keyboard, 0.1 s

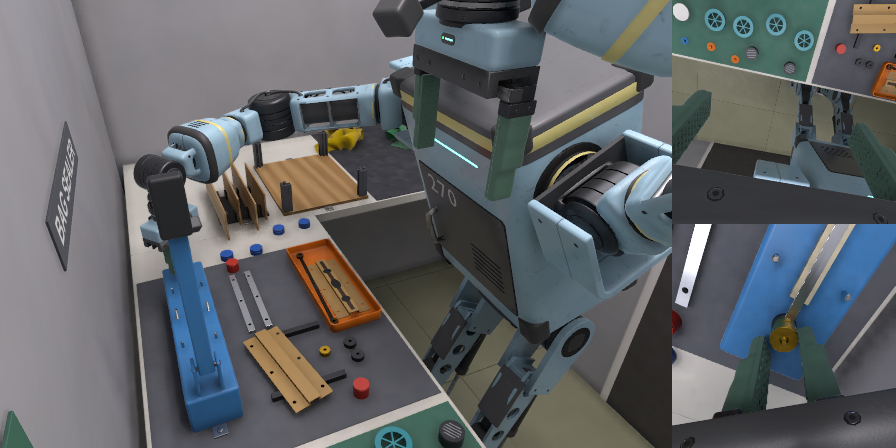R -334 602 821, 0 100 0, -46 0 -89, 24. L 111 185 415, 0 100 0, -37 0 93, 110. Base. Camera 1529, -1 53 85, 100 1 0

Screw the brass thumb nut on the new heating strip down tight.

R> d2 s3 x1
